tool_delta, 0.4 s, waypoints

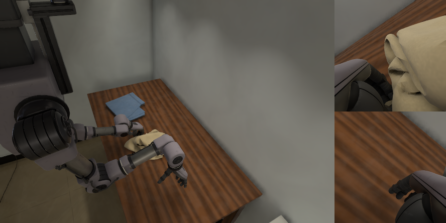R 47 852 506, -42 88 -21, 79 47 39, 96, tips 15 -12 123, 26 106 124, 5 106 125, -16 106 122, -40 102 103. L -157 1001 918, 0 100 0, -75 0 -66, 8, tips 16 -39 122, 22 -61 124, 5 -63 125, -12 -58 122, -31 -60 109. Base. Camera 1015, 3 64 77, 100 -4 0

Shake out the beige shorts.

R500499500t500500500i500500500m500500500r500500500l500500500 L500502503500500500492t500493498i500505499m500503499r500501500l500501500
